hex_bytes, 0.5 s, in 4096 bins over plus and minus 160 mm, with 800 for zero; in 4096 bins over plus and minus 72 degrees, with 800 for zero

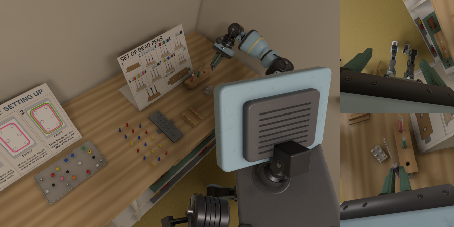R 319 855 905, -39 84 -37, -69 -1 72, 11. L 123 697 73, 0 100 0, 10 0 100, 110. Base. Camera 1741, 7 83 55, 100 -8 0

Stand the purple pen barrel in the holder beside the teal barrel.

9089427D57FFA247FFFEE800800800800800800000800800800
